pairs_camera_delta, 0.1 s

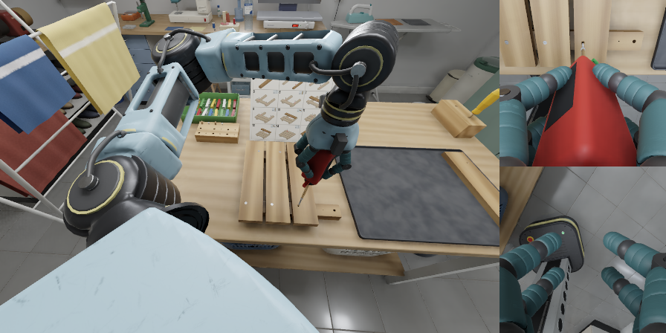R 463 306 269, 0 62 79, 54 66 -52, 35, tips 18 -26 131, 19 26 131, -19 26 131, -19 -26 131. L 146 2 402, 1 63 78, 100 4 -4, 15, tips 22 15 129, 19 -16 130, -19 -15 129, -19 18 130. Base. Head 46 52. Camera 553, 0 -62 -78

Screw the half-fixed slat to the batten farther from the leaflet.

R: position x=+0 y=+0 z=+0 grip=-1 index index_x=+0 index_y=+0 index_z=+0 middle middle_x=+0 middle_y=+0 middle_z=+0 ring ring_x=+0 ring_y=+0 ring_z=+0 | L: position x=-1 y=+1 z=+1 grip=-15 thumb thumb_x=-4 thumb_y=-30 thumb_z=-18 index index_x=+0 index_y=+44 index_z=-34 middle middle_x=+0 middle_y=+43 middle_z=-34 ring ring_x=+0 ring_y=-46 ring_z=-35 | base forward=+0 left=+0 turn_left=+0.0 | head pan=-0.1 tilt=+0.0
